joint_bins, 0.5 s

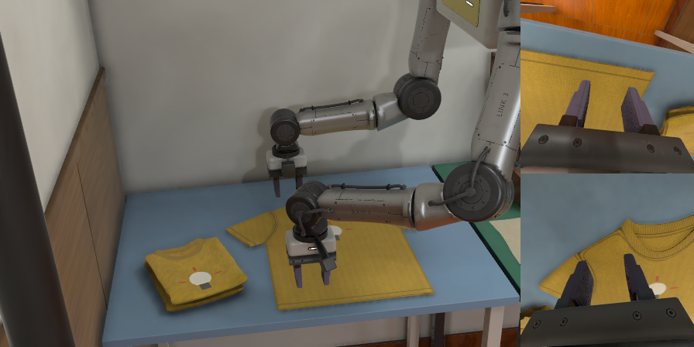R joints 6 -7 6 80 -8 -86 85, 430 -210 63, 0 0 -100, -100 0 0, 44. L joints 16 20 -41 80 26 -80 -56, 430 178 64, 0 0 -100, 100 0 0, 44. Torso joints 562. Base. Camera 588 1344 907, -5 -89 -45, -99 9 -7

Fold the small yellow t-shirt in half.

128 128 128 125 128 131 128 120 128 127 128 125 128 130 127 121 127 128 128 128
